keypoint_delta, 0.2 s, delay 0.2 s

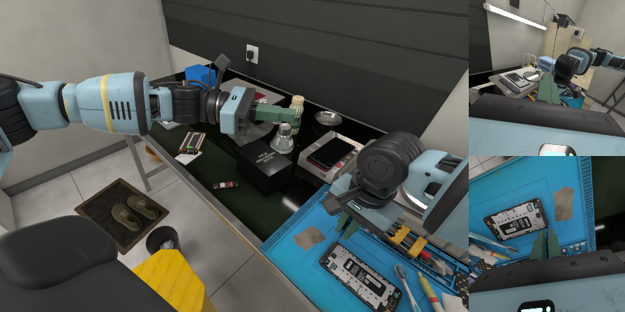R 237 435 252, -1 100 0, -59 -1 81, 7. L 104 219 367, 97 0 -23, -23 0 -97, 0. Base. Camera 507, 0 66 75, 100 0 0

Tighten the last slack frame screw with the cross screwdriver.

R500503502486500498516500500 L500500500500501496502501505 B500500500
